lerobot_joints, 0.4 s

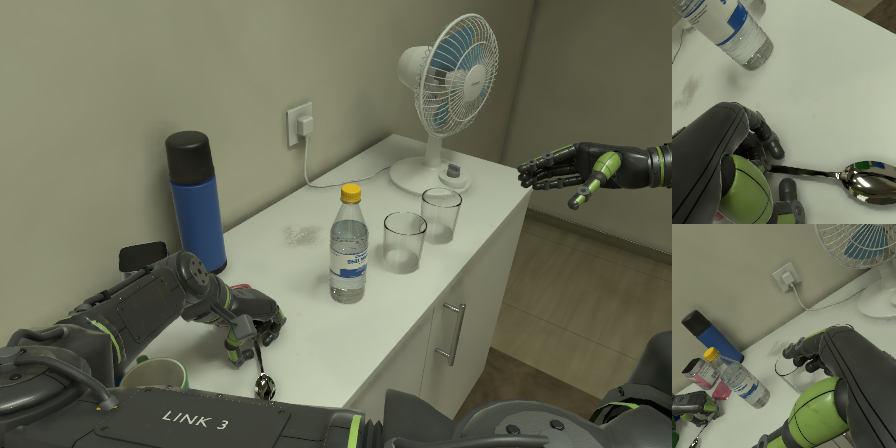R joints 123 43 -142 98 -137 -26 -45, 527 -74 236, -21 90 -37, 97 22 0, 93, tips 15 -7 125, 21 101 126, 4 100 125, -13 101 122, -28 99 105. L joints 84 74 -105 88 119 -41 -51, 474 379 -4, -1 0 -100, -67 75 1, 11, tips 17 -28 107, 18 -64 108, 7 -44 74, -10 -40 66, -21 -39 59. Torso joints 377. Camera -72 346 585, 83 -13 -55, -15 -99 2
{"right_j1.pos": 122.7, "right_j2.pos": 43.1, "right_j3.pos": -141.9, "right_j4.pos": 98.3, "right_j5.pos": -136.7, "right_j6.pos": -25.9, "right_j7.pos": -44.8, "right_grip.pos": 97, "right_thumb_x.pos": 15.4, "right_thumb_y.pos": -7.3, "right_thumb_z.pos": 124.5, "right_index_x.pos": 20.9, "right_index_y.pos": 101.2, "right_index_z.pos": 125.7, "right_middle_x.pos": 3.9, "right_middle_y.pos": 100.5, "right_middle_z.pos": 125.5, "right_ring_x.pos": -12.8, "right_ring_y.pos": 100.8, "right_ring_z.pos": 122.0, "right_little_x.pos": -27.7, "right_little_y.pos": 99.4, "right_little_z.pos": 105.0, "left_j1.pos": 83.7, "left_j2.pos": 73.6, "left_j3.pos": -104.8, "left_j4.pos": 88.2, "left_j5.pos": 118.8, "left_j6.pos": -41.4, "left_j7.pos": -50.8, "left_grip.pos": 11, "left_thumb_x.pos": 17.0, "left_thumb_y.pos": -28.0, "left_thumb_z.pos": 106.6, "left_index_x.pos": 17.7, "left_index_y.pos": -63.7, "left_index_z.pos": 107.6, "left_middle_x.pos": 6.6, "left_middle_y.pos": -43.6, "left_middle_z.pos": 73.7, "left_ring_x.pos": -10.2, "left_ring_y.pos": -40.0, "left_ring_z.pos": 65.7, "left_little_x.pos": -21.4, "left_little_y.pos": -39.1, "left_little_z.pos": 59.4, "t1.pos": 376.9}

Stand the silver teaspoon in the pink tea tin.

{"right_j1.pos": 122.7, "right_j2.pos": 43.1, "right_j3.pos": -141.9, "right_j4.pos": 98.3, "right_j5.pos": -136.6, "right_j6.pos": -25.9, "right_j7.pos": -44.8, "right_grip.pos": 97, "right_thumb_x.pos": 15.3, "right_thumb_y.pos": -7.4, "right_thumb_z.pos": 124.8, "right_index_x.pos": 20.9, "right_index_y.pos": 101.2, "right_index_z.pos": 125.9, "right_middle_x.pos": 4.0, "right_middle_y.pos": 100.5, "right_middle_z.pos": 125.7, "right_ring_x.pos": -12.8, "right_ring_y.pos": 101.0, "right_ring_z.pos": 121.9, "right_little_x.pos": -28.0, "right_little_y.pos": 100.7, "right_little_z.pos": 103.8, "left_j1.pos": 83.7, "left_j2.pos": 73.5, "left_j3.pos": -104.8, "left_j4.pos": 88.2, "left_j5.pos": 118.8, "left_j6.pos": -41.4, "left_j7.pos": -50.9, "left_grip.pos": 3, "left_thumb_x.pos": 17.1, "left_thumb_y.pos": -32.3, "left_thumb_z.pos": 106.6, "left_index_x.pos": 18.2, "left_index_y.pos": -56.1, "left_index_z.pos": 107.6, "left_middle_x.pos": 6.6, "left_middle_y.pos": -43.7, "left_middle_z.pos": 73.0, "left_ring_x.pos": -10.3, "left_ring_y.pos": -40.3, "left_ring_z.pos": 65.2, "left_little_x.pos": -21.1, "left_little_y.pos": -39.0, "left_little_z.pos": 59.5, "t1.pos": 376.9}
